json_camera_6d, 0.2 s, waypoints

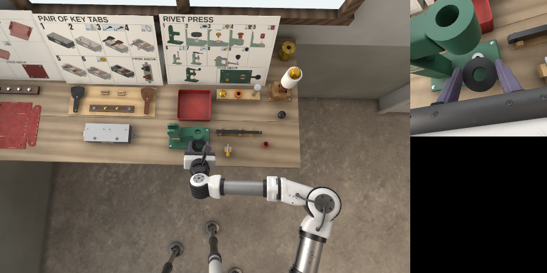R -24 33 1015, -4 -57 82, 100 3 7, 56. Camera 1066, -1 -18 -98
{"arm": {"position": [-0.024, 0.033, 1.015], "rotation": [0.065, -0.822, -0.566, 0.997, 0.032, 0.068], "gripper": 0.056}}

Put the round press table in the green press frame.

{"arm": {"position": [-0.023, 0.011, 1.020], "rotation": [0.068, -0.818, -0.571, 0.997, 0.035, 0.068], "gripper": 0.046}}
